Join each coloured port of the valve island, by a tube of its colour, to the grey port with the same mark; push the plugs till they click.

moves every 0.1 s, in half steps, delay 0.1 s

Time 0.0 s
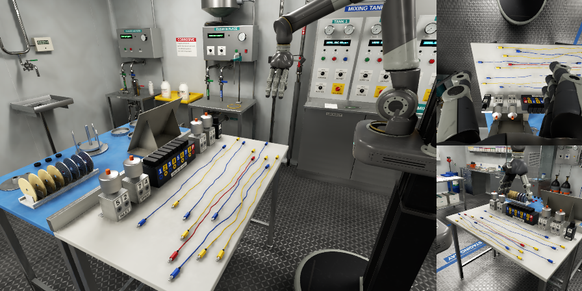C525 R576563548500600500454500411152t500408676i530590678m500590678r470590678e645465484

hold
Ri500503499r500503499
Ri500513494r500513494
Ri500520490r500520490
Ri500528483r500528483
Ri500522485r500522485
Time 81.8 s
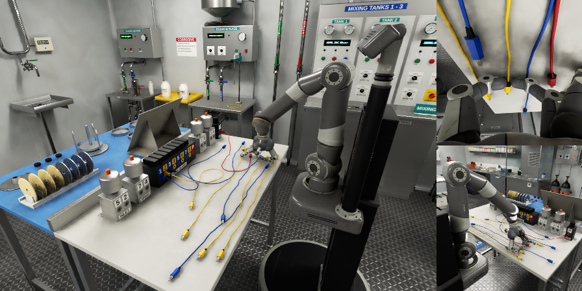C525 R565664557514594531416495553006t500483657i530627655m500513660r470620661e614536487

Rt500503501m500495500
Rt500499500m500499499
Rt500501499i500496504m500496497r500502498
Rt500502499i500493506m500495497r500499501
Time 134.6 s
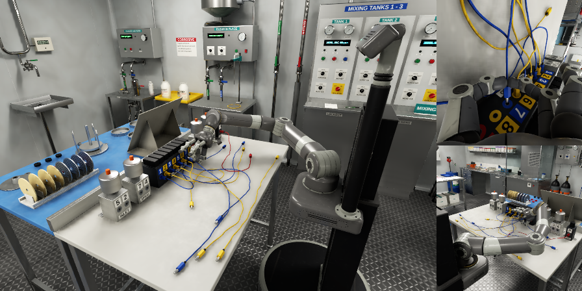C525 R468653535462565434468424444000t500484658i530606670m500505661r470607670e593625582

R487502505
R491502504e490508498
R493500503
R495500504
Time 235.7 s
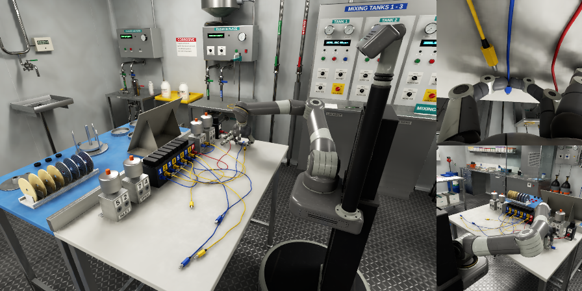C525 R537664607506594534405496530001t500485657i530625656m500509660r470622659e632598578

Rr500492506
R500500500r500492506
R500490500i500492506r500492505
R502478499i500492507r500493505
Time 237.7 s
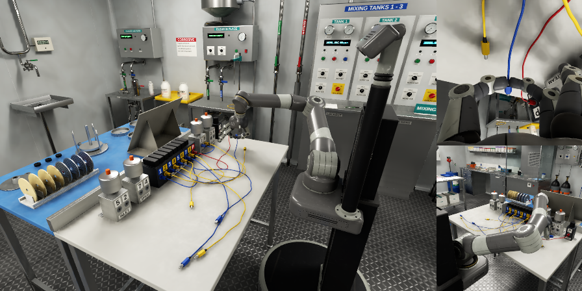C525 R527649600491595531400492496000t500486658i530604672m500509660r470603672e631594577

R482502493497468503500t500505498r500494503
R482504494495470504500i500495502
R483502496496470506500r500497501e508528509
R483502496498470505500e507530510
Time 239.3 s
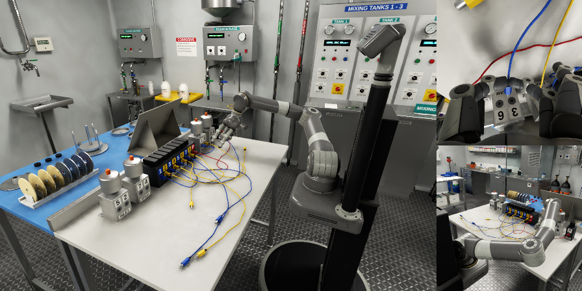C525 R509652598463593497449477417000t500486658i530595676m500508660r470595676e630612583

R476504510499486503500
R478502509501494502500
R487500505t500504498m500494497r500499500
R496500502500500500500t500502499i500503499m500496498r500503499
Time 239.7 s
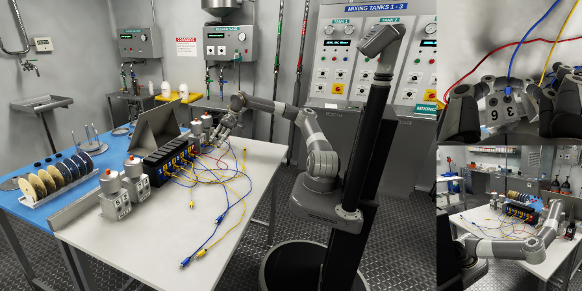C525 R504653600462592493457476413000t500486658i530595676m500508660r470595676e624613584

R500500500i500506497r500507497
Ri500508496r500509496
Ri500507496r500507496
Ri500506497r500505497
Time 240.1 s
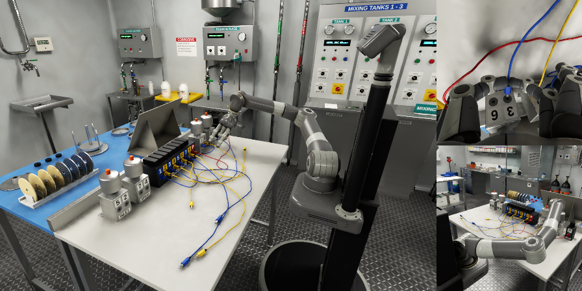C525 R504653600463592493457476413000t500486658i530602673m500508660r470602673e624612584

R496498502498498496500
R491498504497498493500
R485500506495496487500i500501499r500502499
R484498509490496482500
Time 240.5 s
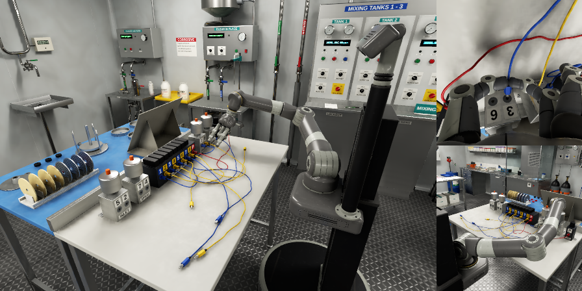C525 R503653601466594491457476413000t500486658i530606670m500508660r470605671e621611583

R482496508492496486500
R482498508497498493500i500500501
R486500508
R490500507i500500501
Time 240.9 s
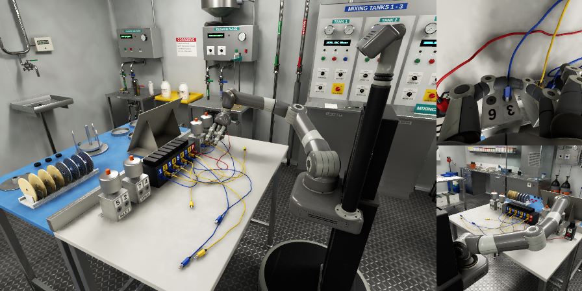C525 R499652602475596485457475413000t500486658i530607670m500508660r470607670e609606582

R489500505e483504501
R489498505i500501499e485504500
R493500503t500503498i500502498m500496497e489500500
Ri500500499m500495497r500497502e496504502
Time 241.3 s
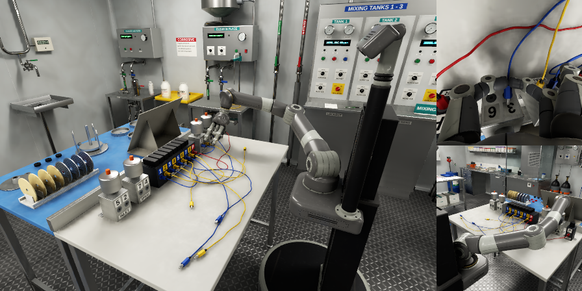C525 R497652603475596486457476413000t500486658i530607670m500508660r470607670e606606581

Rt500504498i500496502m500494496r500494503
Ri500492505m500493496r500492504
Rt500505497i500492505m500492495r500493504
R502500499i500493504r500494503
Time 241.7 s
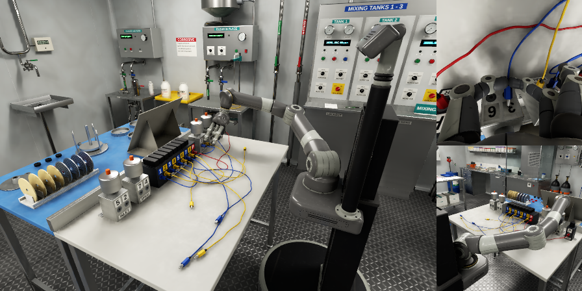C525 R497652603475596486457476413000t500486658i530603673m500508660r470600673e606607582

R505500496
R505504496498500496500t500503499m500494497r500497501
R501508497497500493500t500502499i500500499m500497498r500502499
R498510496497500493500i500504498r500506497
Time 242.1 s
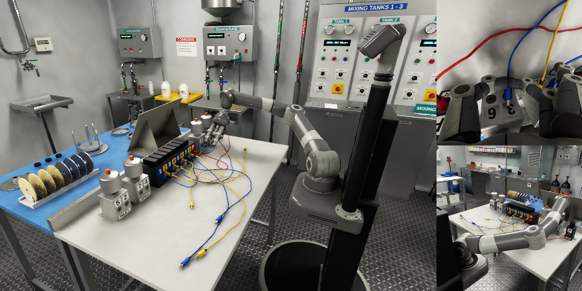C525 R498653603476596485457476413000t500486658i530598675m500507660r470595676e606607582

R500508496497500493500i500507496r500508496
R501508497497502493500i500507496r500508496
R501510497497502493500
R500510496495500493500i500503498r500504498
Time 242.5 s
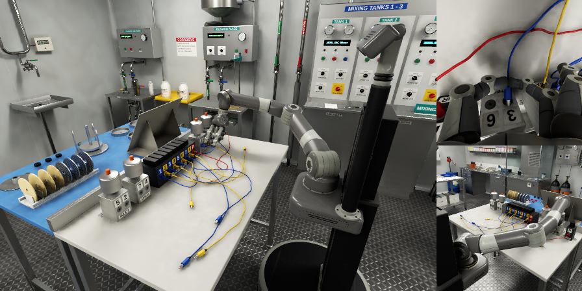C525 R498655602481597483454476414000t500486658i530604672m500508660r470604672e603606581

R498512494497500493500m500496498r500502499
R495510498t500503499i500499501m500495498r500499500
R488508498t500504498i500495503m500494497r500495503
R487506499i500493504r500493504
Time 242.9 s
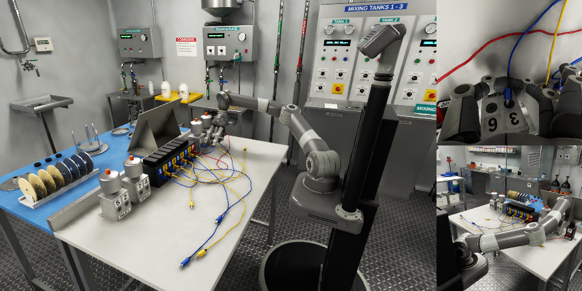C525 R498656602484597480454474415000t500486658i530605671m500507660r470606671e600606580

R485506500i500493504m500493496r500492504
Rt500505497i500494503m500492495
Rr500493503
Ri500497501r500493503
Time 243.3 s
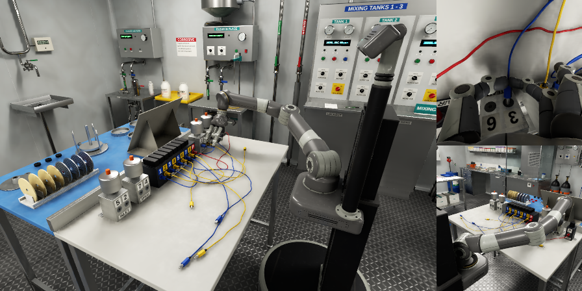C525 R497656602483596479454473415000t500486658i530597675m500508661r470601673e599606580

hold
hold
R492506501
hold
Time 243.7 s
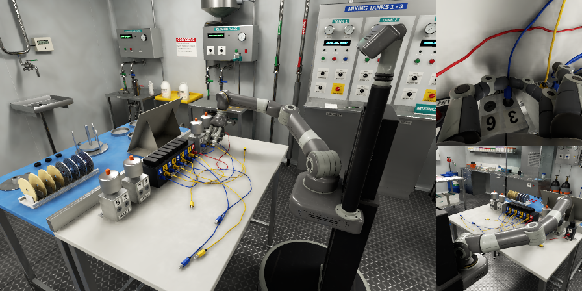C525 R497656602483596479454473415000t500486658i530595676m500508661r470598674e599606580

R501504497504500494500
R507500495
R507500495505498496500
R506500498504496498500t500504498m500494496
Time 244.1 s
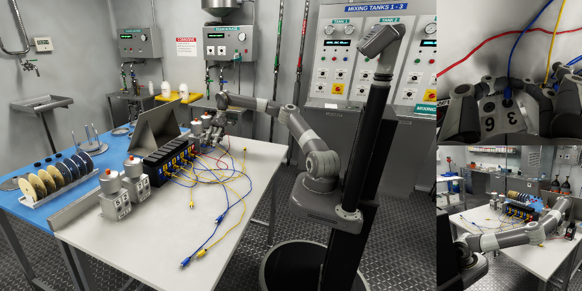C525 R497656602485597480454475415000t500486658i530595676m500508660r470596675e599605580

R499502503502496499500r500499501
R493500505i500501500r500500501
R491500504m500493496
R491500504
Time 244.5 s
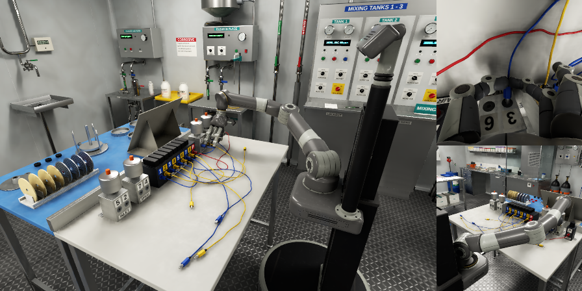C525 R497656602485597481456476413000t500486658i530596676m500508660r470597675e598605580

R493500503t500505497i500499500m500492495r500498501
hold
hold
R500500500
R506498498
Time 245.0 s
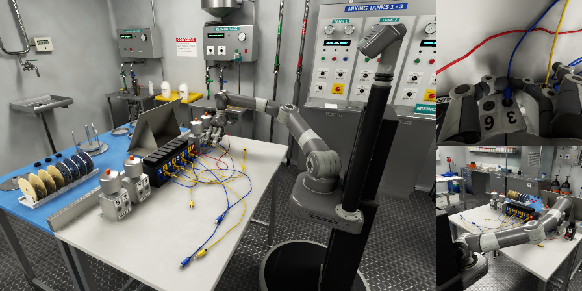C525 R497656602485597481456476413000t500486658i530595676m500508660r470597676e597605579

R509498496
R511496495t500505498
R504498498e503506503
R494498502m500493496
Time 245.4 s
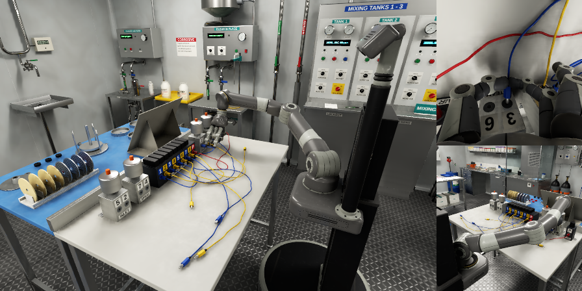C525 R498656602485597481456476413000t500487658i530595676m500508660r470596676e599604580

R491502504t500504498m500494496
R491500504m500493496
Rm500492495
R496500502t500505497m500491495
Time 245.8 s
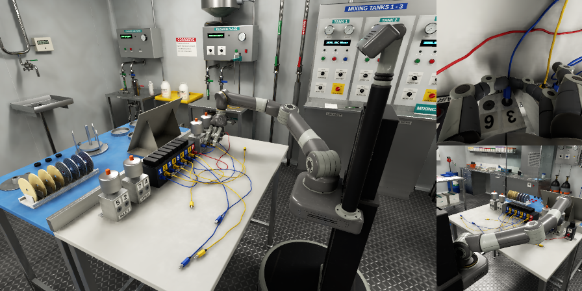C525 R497656602485597481456476413000t500487658i530595676m500508661r470596676e598605580

hold
hold
R498500501493498505500
R498498501486496508500
R499498503482498510500
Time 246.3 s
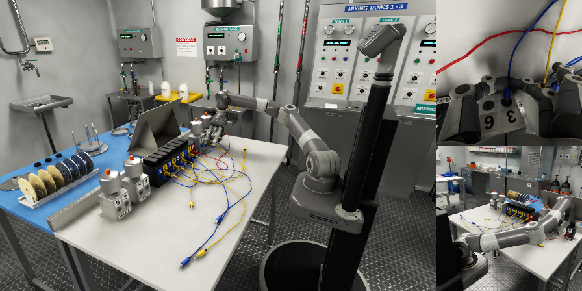C525 R497656602483596477457472414000t500487658i530595676m500508661r470595676e598606580

R497498499481498510500
R500498500475498513500
R500498500470500515500
R497498499466500517500e495546509
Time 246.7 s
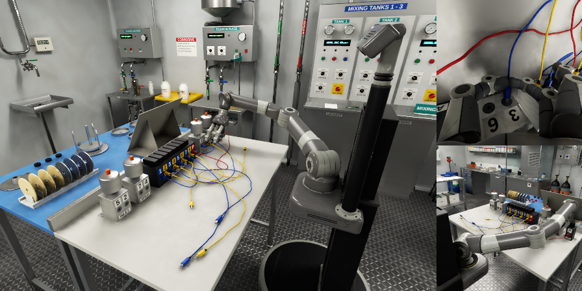C525 R497655602476589461462454420000t500487658i530595676m500508661r470595676e599610581

R497498499464500518500
R497498499463500516500
R498498501468500516500
R498498501481504512500
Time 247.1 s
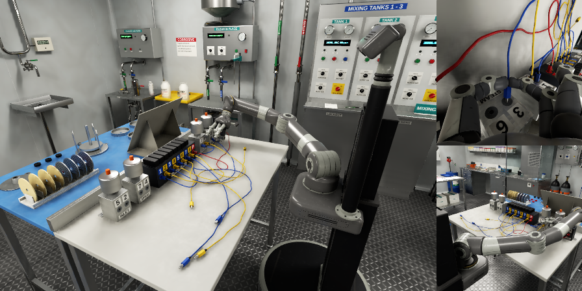C525 R497654601466572440469430435000t500487658i530595676m500508661r470595676e597620583

R497494503495510509500
R498494505503512507500
R497492508505514507500
R497494508503514507500
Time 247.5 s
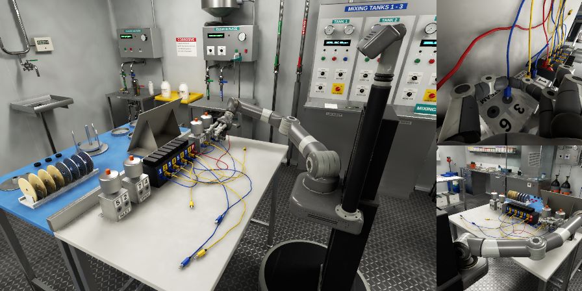C525 R497654602457567440469426440000t500486658i530595676m500508661r470595676e603625585

R496494510504514509500e535522507
R496494510506514508500e531522506
R495494509505512507500e523520503
R492496506e508514499
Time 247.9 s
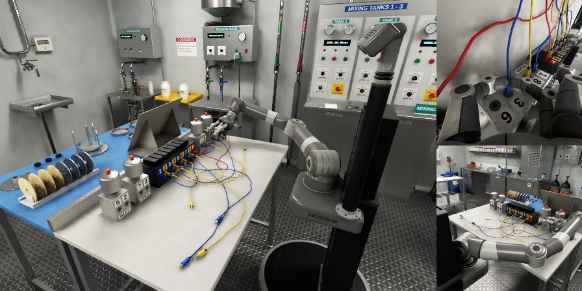C525 R496653603447566447466426441000t500486659i530595676m500508661r470595676e611629586

R488496507e493498499
R483498507501502502500
R483500505
R486500504
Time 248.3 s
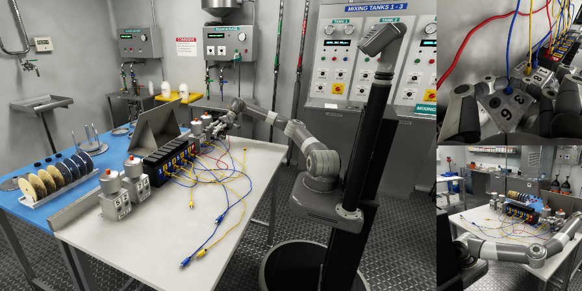C525 R495652604445565448466426442000t500485658i530595676m500508661r470595676e611630586

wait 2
R493500503t500505497i500503499m500493495r500502499
R498500501t500499498i500513493m500501497r500514492
R500500500t500492499i500521488m500511498r500522487
R502498499t500490500i500525483m500514500r500518489
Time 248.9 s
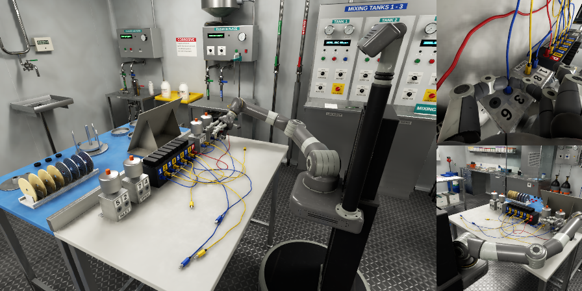C525 R495652604445565448466426442000t500485658i530599674m500509661r470598675e612630586

R509490501t500490501i500518487m500513501r500513491
R519482505i500510492m500507501r500512490
R534470503503506497500t500498500m500502500
R545462498507514491500r500506495
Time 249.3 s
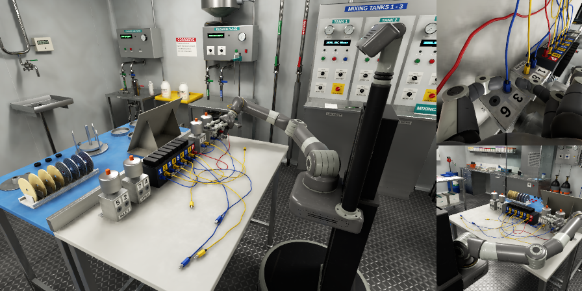C525 R497650605445566448466426442023t500476658i530623658m500522660r470619662e614629586

R544462492510520487500
R538468486511526485500e558470493
R533474481512528482500e553472491
R533476480512528482500
